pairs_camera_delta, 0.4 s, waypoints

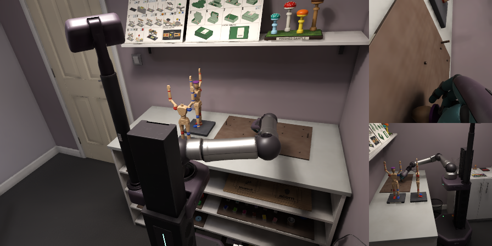R 461 62 1443, 53 48 70, -63 -33 70, 33, tips 15 14 124, 15 80 125, 7 44 74, -10 40 66, -21 39 59. Base. Camera 859, -10 -86 -50

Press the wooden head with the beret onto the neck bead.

position x=+0 y=+0 z=+0 grip=-10 thumb thumb_x=+0 thumb_y=+7 thumb_z=+0 index index_x=+0 index_y=-9 index_z=+0 middle middle_x=+0 middle_y=+0 middle_z=+0 little little_x=+0 little_y=+0 little_z=+0 | base forward=+0 left=+0 turn_left=+0.0
